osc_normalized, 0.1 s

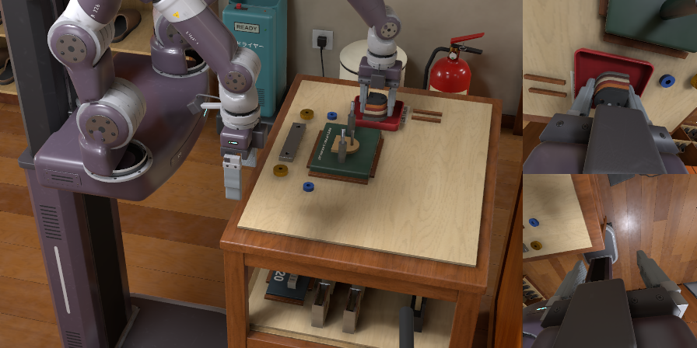R 299 -174 194, -1 0 -100, 0 -100 0, 94. L 483 368 36, -1 -1 -100, -100 0 1, 54. Base. Camera 659 -1408 1162, -20 77 -60, 97 25 -1

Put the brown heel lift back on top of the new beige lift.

[0.000, 0.000, 0.000, 0.000, 0.000, 0.000, -1.00, 0.000, -0.003, 0.094, 0.000, 0.000, 0.000, 0.06, 0.000, 0.000, 0.000]
